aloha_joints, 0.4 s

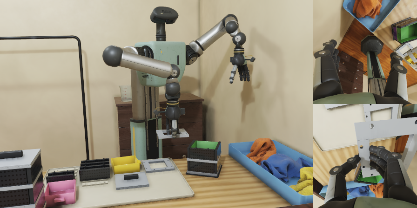R joints 97 61 -113 120 -72 -1 7, 415 -291 212, -5 6 -100, -77 63 7, 20, tips 0 -20 144, 23 18 147, 0 18 147, -23 19 146. L joints 138 36 -125 114 -71 33 -109, 481 202 445, 0 0 -100, 0 -100 0, 126, tips 0 76 145, 23 -74 147, 0 -74 147, -23 -74 147. Torso joints 839. Base. Camera 1373 -1314 607, -71 68 -17, 69 72 -3
[2.414, 0.621, -2.186, 1.984, -1.243, 0.574, -1.894, 1.00, 0.000, 0.076, 0.145, 0.023, -0.074, 0.147, 0.000, -0.074, 0.147, -0.023, -0.074, 0.147, 1.688, 1.057, -1.968, 2.093, -1.264, -0.025, 0.123, 0.16, 0.000, -0.020, 0.144, 0.023, 0.018, 0.147, 0.000, 0.018, 0.147, -0.023, 0.019, 0.146, 0.839, 0.000, 0.000, 0.000]

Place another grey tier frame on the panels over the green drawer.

[2.406, 0.623, -2.188, 1.990, -1.237, 0.563, -1.889, 1.00, 0.000, 0.076, 0.145, 0.023, -0.074, 0.147, 0.000, -0.074, 0.147, -0.023, -0.074, 0.147, 1.631, 0.817, -1.897, 1.818, -1.245, 0.070, 0.382, 0.04, 0.000, -0.001, 0.136, 0.023, 0.007, 0.143, 0.000, 0.005, 0.143, -0.023, 0.008, 0.142, 0.844, 0.000, 0.000, 0.000]
